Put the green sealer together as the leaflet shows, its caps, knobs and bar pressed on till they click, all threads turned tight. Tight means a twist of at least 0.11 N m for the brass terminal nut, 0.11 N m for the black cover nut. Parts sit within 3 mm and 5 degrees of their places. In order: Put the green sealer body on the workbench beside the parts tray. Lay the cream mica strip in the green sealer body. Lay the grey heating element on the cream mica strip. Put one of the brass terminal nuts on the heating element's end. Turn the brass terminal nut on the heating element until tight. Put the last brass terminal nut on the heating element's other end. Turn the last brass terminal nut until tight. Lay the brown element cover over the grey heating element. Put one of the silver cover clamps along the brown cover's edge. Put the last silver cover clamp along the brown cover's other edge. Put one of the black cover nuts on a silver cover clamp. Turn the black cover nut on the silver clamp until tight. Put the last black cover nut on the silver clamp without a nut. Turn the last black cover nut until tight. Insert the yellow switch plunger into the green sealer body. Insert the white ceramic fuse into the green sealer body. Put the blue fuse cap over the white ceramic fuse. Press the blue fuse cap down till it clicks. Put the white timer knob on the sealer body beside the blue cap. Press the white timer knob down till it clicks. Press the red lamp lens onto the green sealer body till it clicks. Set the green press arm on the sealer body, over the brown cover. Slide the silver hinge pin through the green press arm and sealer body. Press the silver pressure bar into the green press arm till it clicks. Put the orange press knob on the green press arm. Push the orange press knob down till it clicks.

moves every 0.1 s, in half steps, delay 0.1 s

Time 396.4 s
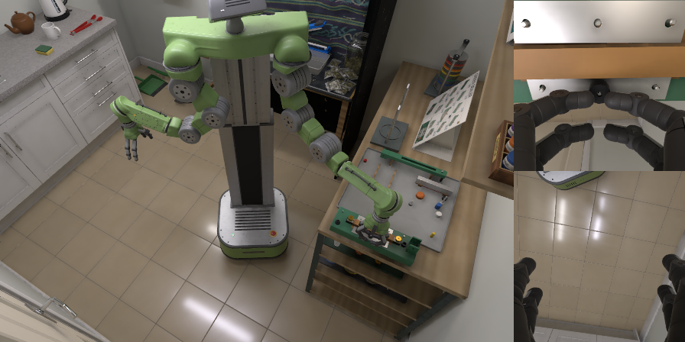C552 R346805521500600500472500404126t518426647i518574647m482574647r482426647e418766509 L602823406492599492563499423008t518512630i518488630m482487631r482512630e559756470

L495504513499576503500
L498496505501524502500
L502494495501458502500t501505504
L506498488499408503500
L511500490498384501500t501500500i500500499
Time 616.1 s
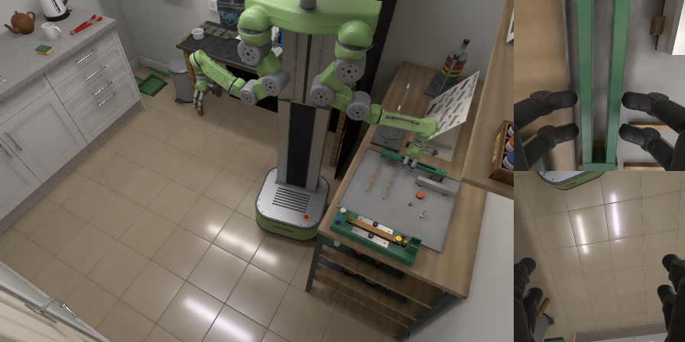C552 R419804604500600500440500420126t518426647i518574647m482574647r482426647e483764568 L672831509500600500449500414038t518527631i518473631m482473631r482527631e599753528

Lm500511500r500489500
Lt500501500i500506500m500505500r500498500
Lt500494497i500512493m500511494r500487493
Lt500485491i500524483m500523484r500475483
Lt500478486i500531475m500531476r500466474
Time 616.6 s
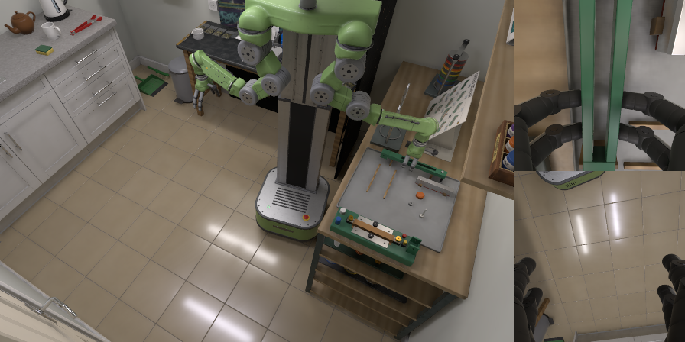C552 R419804604500600500440500420126t518426647i518574647m482574647r482426647e483764568 L672831509500600500450500414027t518523630i518480631m482480631r482522631e599753528

Lt500480488i500530478m500530479r500467477
Li500529480m500529481r500468478
Li500530480r500469479
Lt499482490i500529481
Lt499484490i500527483m500526484r500472482
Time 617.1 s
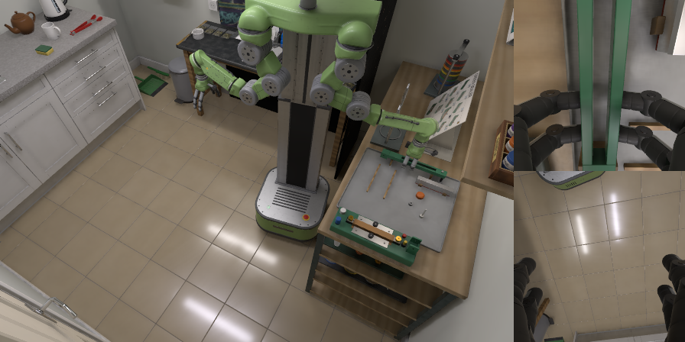C552 R419804604500600500440500420126t518426647i518574647m482574647r482426647e483764568 L672831509500600500449500414025t519521629i518480629m482480629r482521629e599753528

Lt499486492i500525486m500524487r500474485
Lt499485492i500525485m500525486r500473484
Lt500482490i500528481m500528482r500470480
L500496500i500529481m500529481r500469479
Lt500481489i500529480
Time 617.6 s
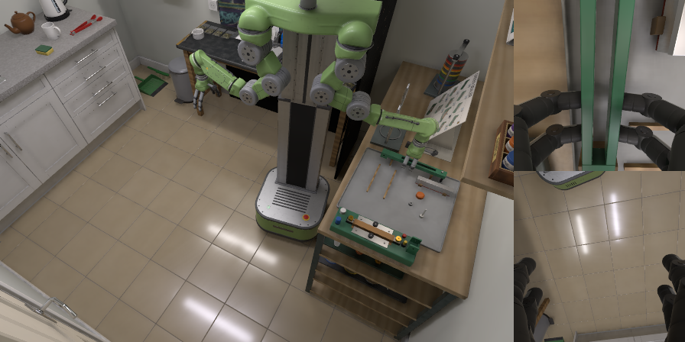C552 R419804604500600500440500420126t518426647i518574647m482574647r482426647e483764568 L672831509500600500449500414025t519521629i518480629m482480629r482521629e600753528

Lt499481490r500469478
L498496501
hold
hold
L500496500
L500494500
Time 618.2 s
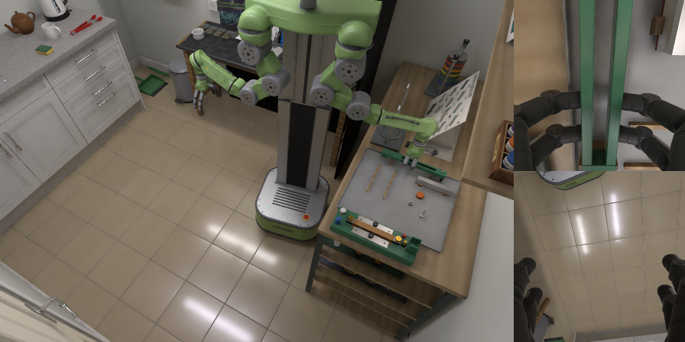C552 R419804604500600500440500420126t518426647i518574647m482574647r482426647e483764568 L672831509500600500449500414025t518521630i518480629m482480629r482521629e599753528

L499486498
L497480499
L497468495500504500500
L495456489500510500500
L491446478500520500500
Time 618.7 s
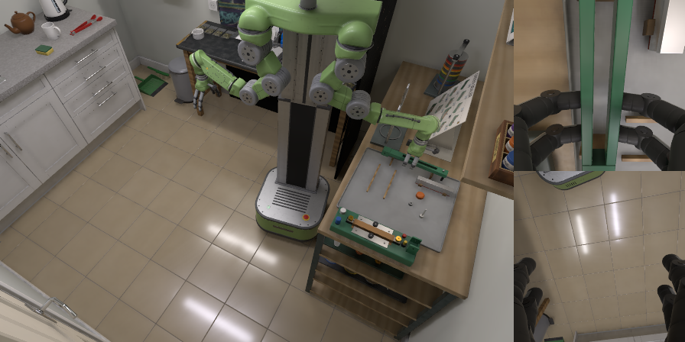C552 R419804604500600500440500420126t518426647i518574647m482574647r482426647e483764568 L672823507500600500445500416025t518521630i518480629m482480629r482521629e599750528

L486444467500528500500
L484450452500540500500
L478462442500548500500
L477472433498556501500
L474480428498560501500
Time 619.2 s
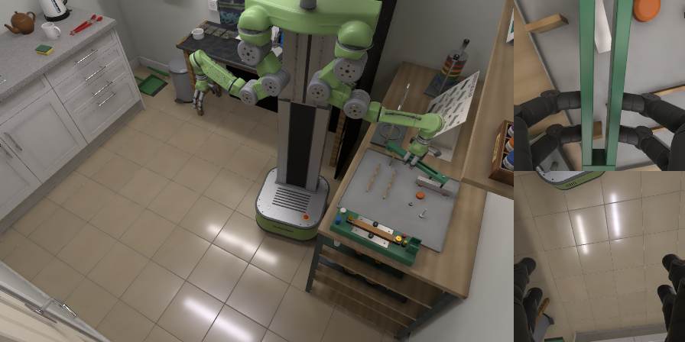C552 R419804604500600500440500420126t518426647i518574647m482574647r482426647e483764568 L667813493500600500416500445025t518521630i518480629m482480629r482521629e597749526

L473484426500562500500
L473486426500562500500
L471486427499562503500
L470488428498562501500t501481488
L467490432500562500500
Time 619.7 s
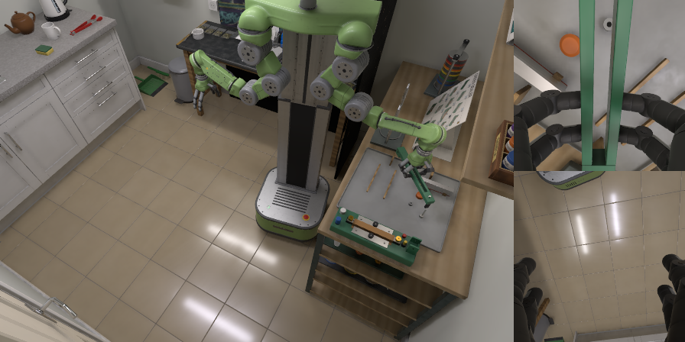C552 R419804604500600500440500420126t518426647i518574647m482574647r482426647e483764568 L660811476500600500400500493025t518521629i518480629m482480629r482521629e598749521

L463490433498562501500
L459490433498562501500
L455490435498564501500
L454490438500562500500t498482491i500530481r500469479
L454490438500562500500
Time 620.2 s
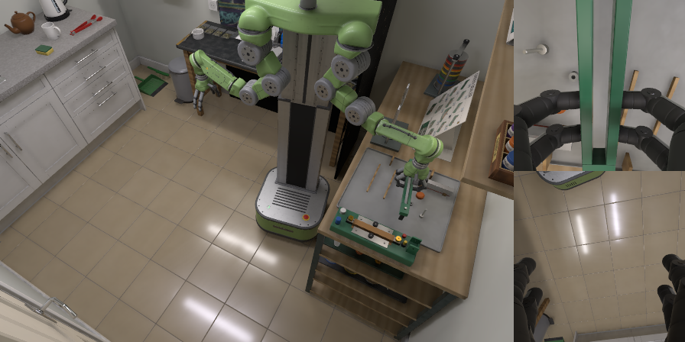C552 R419804604500600500440500420126t518426647i518574647m482574647r482426647e483764568 L650809458500600501412500548025t519521628i518480629m482480629r482521629e598749515

L454490438498562501500
L454492438498562501500
L454492438498562501500
L454490438500562500500t502481489
L454490438500562500500
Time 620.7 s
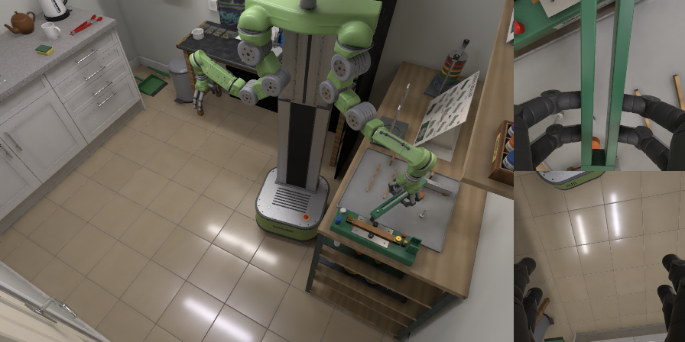C552 R419804604500600500440500420126t518426647i518574647m482574647r482426647e483764568 L638808442500600501452500588025t517521629i518480629m482480629r482521629e598750507

L454490438498562501500
L454492438498562501500
L456492437498562501500
L454494438500562500500
L454494438498562501500
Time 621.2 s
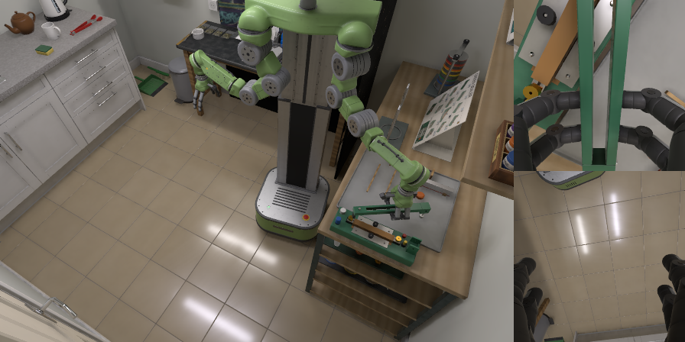C552 R419804604500600500440500420126t518426647i518574647m482574647r482426647e483764568 L627807425500600501506499600025t520521629i518480629m482480629r482521629e598749495

L456498441498560501500
L461502448498554501500
L470506461498542501500
L481510474497528499500
L489512487497514499500
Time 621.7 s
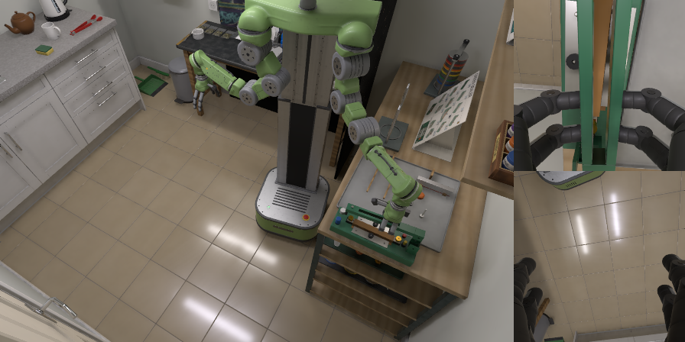C552 R419804604500600500440500420126t518426647i518574647m482574647r482426647e483764568 L618809411501600501549499587025t520521629i518480629m482480629r482521629e596748486

L496508497
L499502503
L499498503500500500500
hold
hold
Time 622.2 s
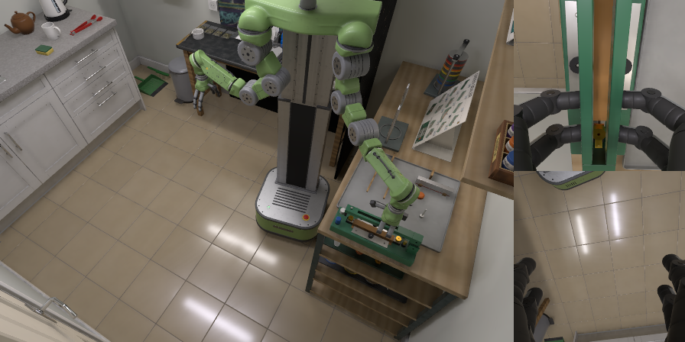C552 R419804604500600500440500420126t518426647i518574647m482574647r482426647e483764568 L617810411501600500549500587025t520521629i518480629m482480629r482521629e596749485

hold
hold
hold
L501498506
hold
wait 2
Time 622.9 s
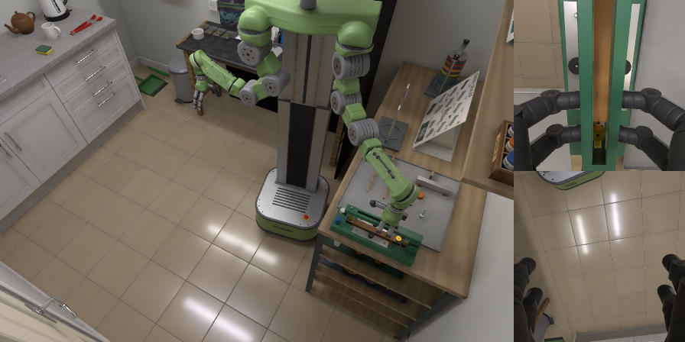C552 R419804604500600500440500420126t518426647i518574647m482574647r482426647e483764568 L618811411501600500549500587025t520521629i518480629m482480629r482521629e596749486

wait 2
Li501530481m501529482r501469479
L500500500i501530481m501529482r501469479
L500504500i501530481m501529482r501469479
L498506501t498481489i501530480m501529481r501469478
L499506503i501530480m501529481r501469478
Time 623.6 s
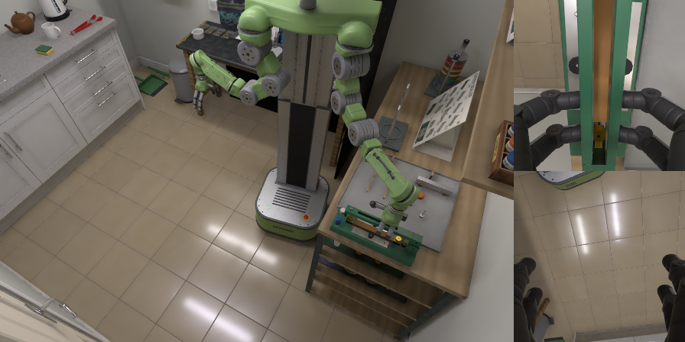C552 R419804604500600500440500420126t518426647i518574647m482574647r482426647e483764568 L617812411501600500549500587025t518521629i518480629m482480629r482521629e596750485

Lt499481490i501530481m501529482r501469479
Li501530480m501529481r501469479
Li501530480m501529481r501469479
Li501530480m501530481r501469479
Lt501481488i501530479m501530481r501469479
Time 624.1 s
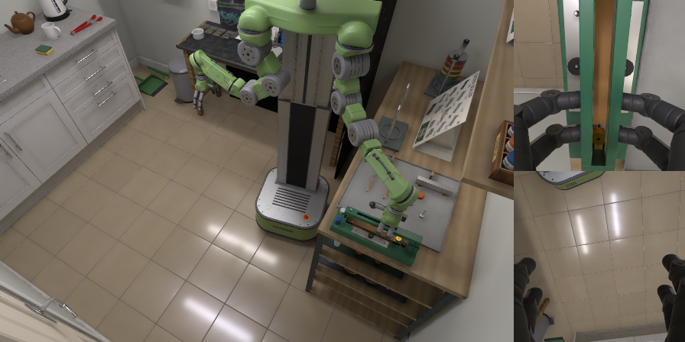C552 R419804604500600500440500420126t518426647i518574647m482574647r482426647e483764568 L617813411501600500549500587025t518521630i518480630m482480629r482521629e596750485

L499500503i501530479m501530481r501469479
L499506503i501530480m501530482r501469480
L498512505i501530480m501529482r501469480
L499514503500498500500t498482490i501530480m501529481r501469479
L499516503i501530480m501530481r501469479
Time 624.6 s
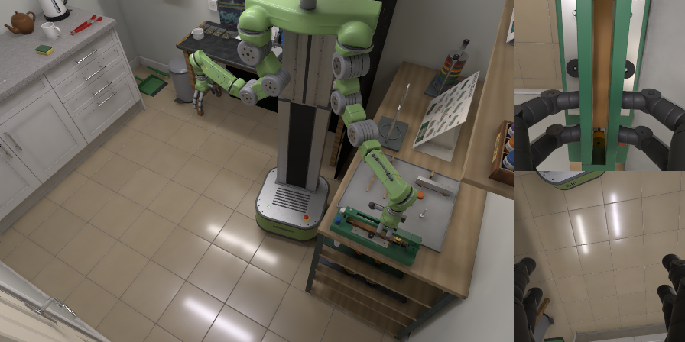C552 R419804604500600500440500420126t518426647i518574647m482574647r482426647e483764568 L617815411501600500549499587025t519521628i518480629m482480629r482521629e596751485

L499516503i501530480m501530481r501469479
L501512502t501481491i501530480m501530481r501469480
L501508502i501530480m501530481r501469479
L502504499i501530480m501530481r501469479
L502502499t501481489i501530479m501530481r501469479
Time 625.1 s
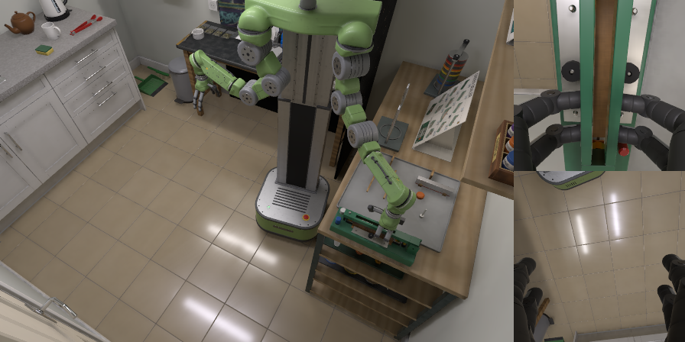C552 R419804604500600500440500420126t518426647i518574647m482574647r482426647e483764568 L618819411501600500548499588025t517521629i518480630m482480629r482521629e596752485

L503500501i501530479m501530481r501469479
L501500502i501530479m501530481r501469479
L499500503i501530479m501530481r501469479
L499498503t502482490i501530479m501530481r501469479
hold
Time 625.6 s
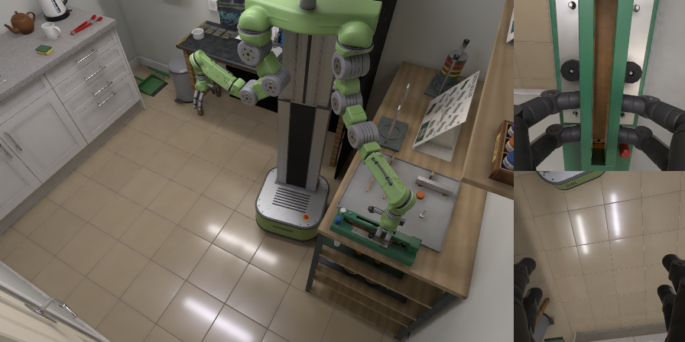C552 R419804604500600500440500420126t518426647i518574647m482574647r482426647e483764568 L618820411500600500548499588025t518521628i518480629m482480629r482521629e596753485

hold
hold
L499498503t499490496i501517492m501517493r501482492
Lt499500500i500501500m500501500r500499500
Lt500501500i500500501m500501500r500499500
Lt500501500i500499500m500499499r500500499
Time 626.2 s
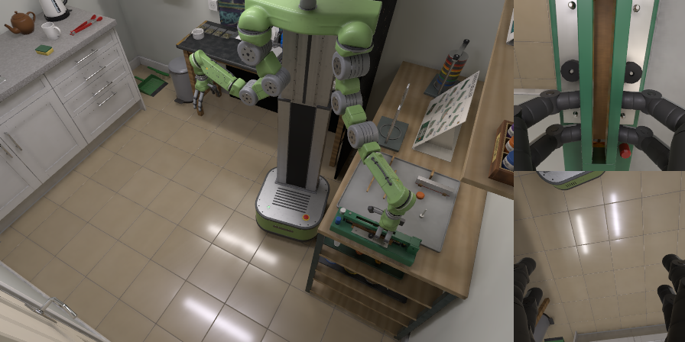C552 R419804604500600500440500420126t518426647i518574647m482574647r482426647e483764568 L618820411501600500548500587028t519523629i518479630m482479630r482522630e596753485

Lt500501500m500499499r500500499
Lt500502499i500499499m500498499r500501499
Li500498499
Lt500502500
Lt500501500i500499500
Lt500498500
Lt500496499
Lt500498500i500497500m500497500r500503500
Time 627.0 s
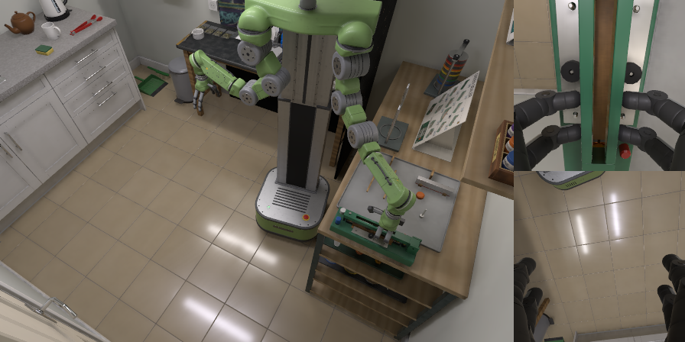C552 R419804604500600500440500420126t518426647i518574647m482574647r482426647e483764568 L618820411501600500548499588032t519524629i518476630m482476629r482524630e596753485

L501498502t500501501i500496501m500496501
hold
Lt499502501
Lt499502501r500501501
Lt499503501i500499500m500499500r500501501
hold
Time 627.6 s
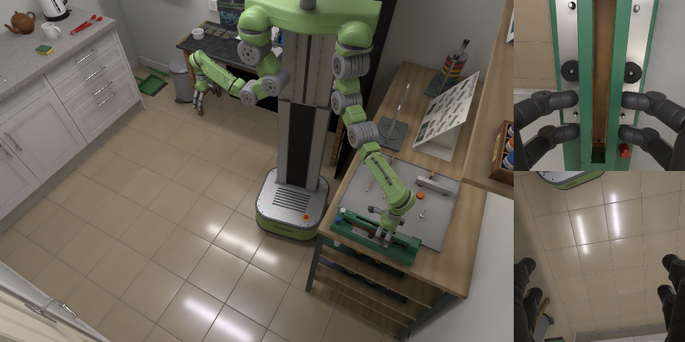C552 R419804604500600500440500420126t518426647i518574647m482574647r482426647e483764568 L618820411501600500548499588037t519526630i518473631m482473630r482527630e596753485

Lr500501500
Lt500501500
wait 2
L499498503
L497496504
L497494504500502500500
L497494504
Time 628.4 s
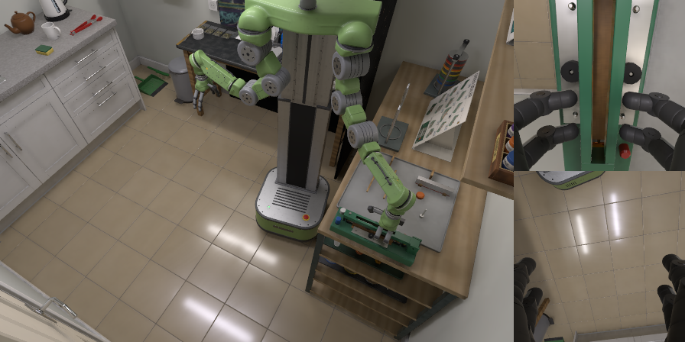C552 R419804604500600500440500420126t518426647i518574647m482574647r482426647e483764568 L617820411501600500548499587040t518528630i518472631m482472630r482529630e596752485

hold
hold
Lt500497500i500503500m500502500r500497500
Lt500491500i500508500m500508500r500492500
Lt500494500i500506500m500506500r500494500
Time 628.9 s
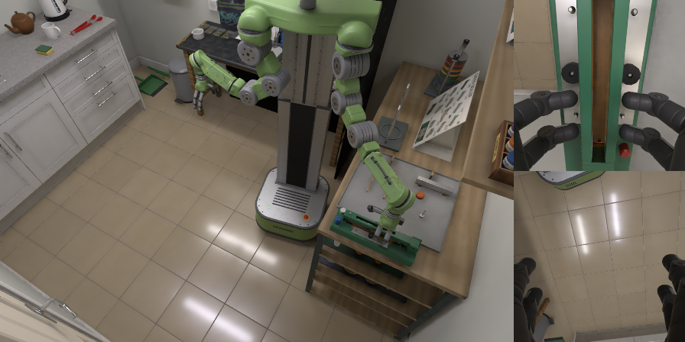C552 R419804604500600500440500420126t518426647i518574647m482574647r482426647e483764568 L617819411501600500549499587034t518525630i518474631m482474630r482526630e596752485

Lt500495498i500509497m500509497r500492497
Lt500489494i500519489m500518490r500482490
Lt500481489i500529480m500528481r500472481
Lt500481489i500529480m500528481r500471481
Li500528482m500527483r500472482
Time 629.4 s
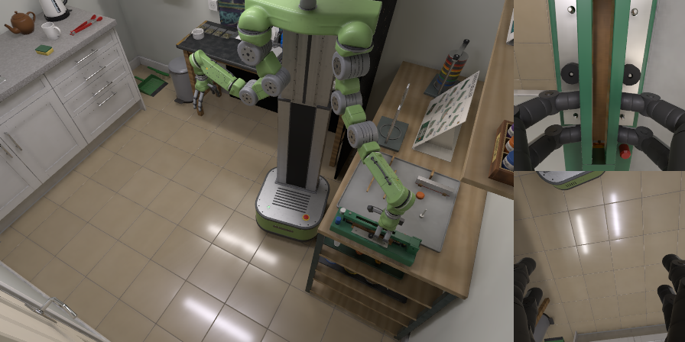C552 R419804604500600500440500420126t518426647i518574647m482574647r482426647e483764568 L617820411501600501549499587025t518521629i518479628m482480628r482521628e596753485

hold
Lt501482489
hold
hold
hold
L500494500
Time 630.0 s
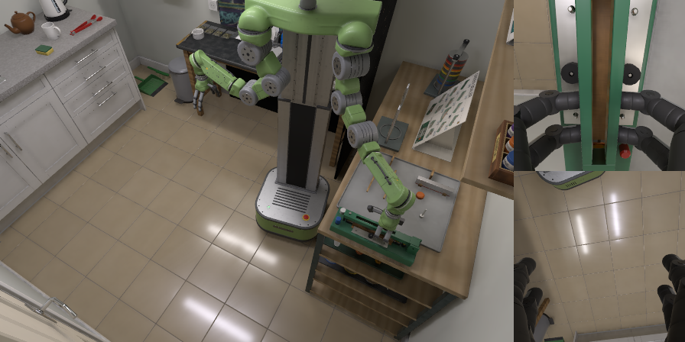C552 R419804604500600500440500420126t518426647i518574647m482574647r482426647e483764568 L617820411501600500549499587025t519520628i518479628m482480628r482521628e596753485

hold
hold
L499496503
hold
hold
hold
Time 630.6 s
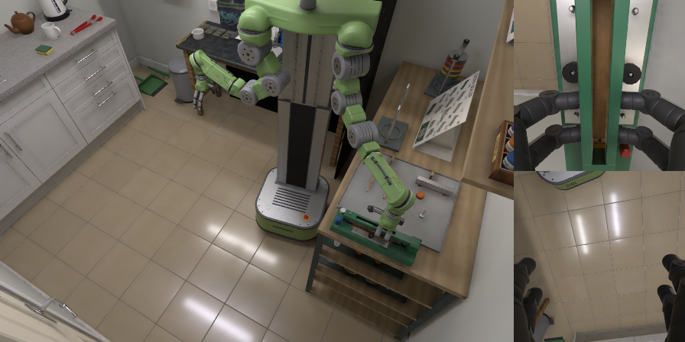C552 R419804604500600500440500420126t518426647i518574647m482574647r482426647e483764568 L617819411501600500549499587025t519520628i518479628m482480628r482521628e596752485

hold
L501496502
hold
L503498501
hold
L501498502
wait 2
Lt499491496i500516493m500515494r500484493
Lt500499500i500501500m500501500r500499500
Lt500501500i500500501m500500501r500500501
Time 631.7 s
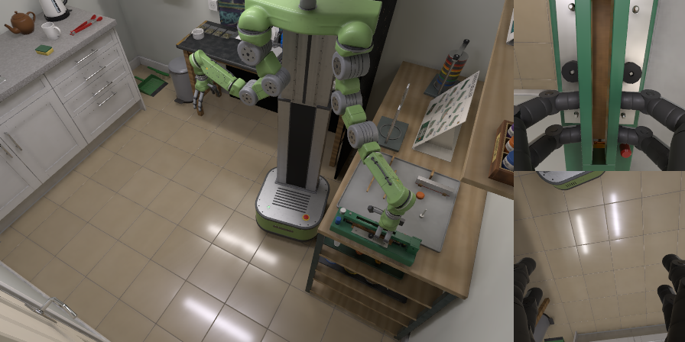C552 R419804604500600500440500420126t518426647i518574647m482574647r482426647e483764568 L617820411501600500549499587027t519521629i518479629m482479629r482522629e596752485

Lt500501499i500499499m500499499r500500499
Lt500502500i500500499m500499499r500501499
Lt500502501i500499499m500499499r500501499
Lt501503501i500498499m500498499r500502499
Lt500502499
Lt500499499m500499500r500501500
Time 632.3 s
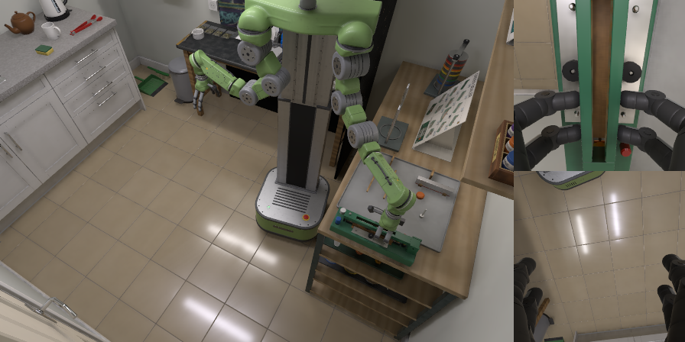C552 R419804604500600500440500420126t518426647i518574647m482574647r482426647e483764568 L618819411501600500549499587034t520526629i518475629m482475628r482525628e596752485

Lt499500500i500497501m500497501r500503501
Lt499502501m500497502r500503502
Li500497502m500497502
Lt500503501r500502501
hold
Lm500499500
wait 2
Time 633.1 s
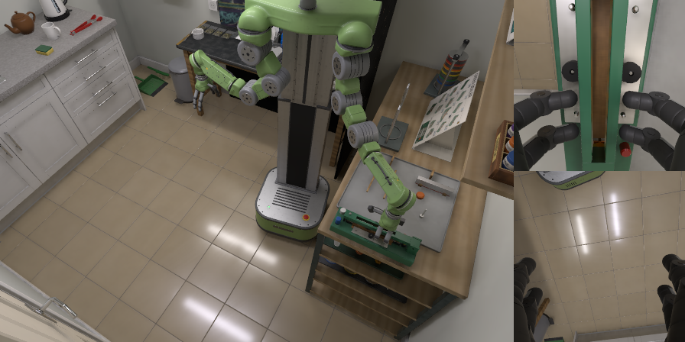C552 R419804604500600500440500420126t518426647i518574647m482574647r482426647e483764568 L618819411501600500549499587041t519529631i518472631m482472630r482528630e596752485

hold
hold
hold
L501500502
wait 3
L499492503
L499482503
L502470504
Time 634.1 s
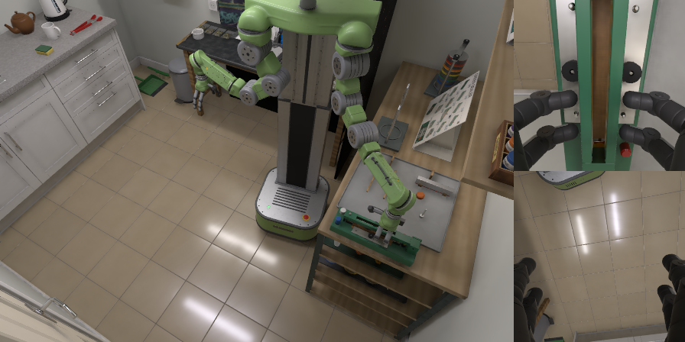C552 R419804604500600500440500420126t518426647i518574647m482574647r482426647e483764568 L618818411501600500549499587041t519529631i518472631m482472630r482528630e596752485

L504460505500504500500t500498500i500502500m500502500r500498500
L516458510500514500500t500496499i500505499m500505499r500495499
L532464516501524502500t500497500i500502500m500502500r500498500
L555480527501542502500t500496500i500504500m500505500r500495500
L573494536500558500500t500494501i500504501m500504501r500496501
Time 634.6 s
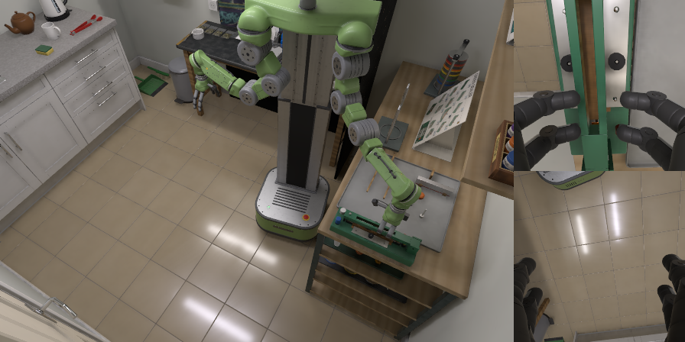C552 R419804604500600500440500420126t518426647i518574647m482574647r482426647e483764568 L622810413500600500560500580034t519525630i518475630m482475630r482525630e599750486

L588510544500570500500t500497500i500505500m500504500r500496500
L599518548500578500500t500496500i500505500m500505500r500495500
L604526550500584500500i500505500m500505500r500495500
L604530550499584498500i500505500m500505500r500495500
L599532550499582498500t500498500i500504500m500504500r500496500
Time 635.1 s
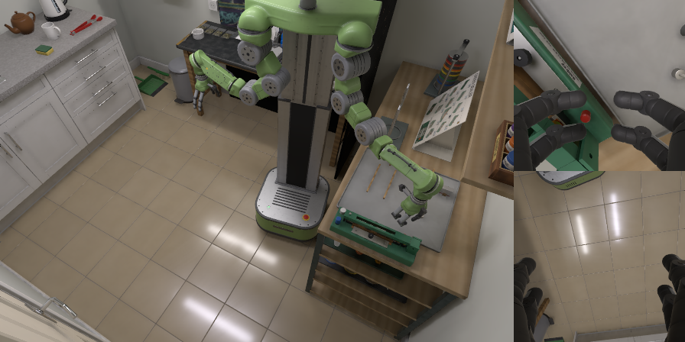C552 R419804604500600500440500420126t518426647i518574647m482574647r482426647e483764568 L646814425499600500597501526022t519519631i518482631m482481630r482518630e608755491

L593530546499576498500t500497500
L579526540499566498500t500496500
L565520533499554498500t500496497i500508496m500508496r500492496
L544514523499536498500t500499500i500501500m500501500r500499500
L526508512499522498500i500499501m500499501r500501501
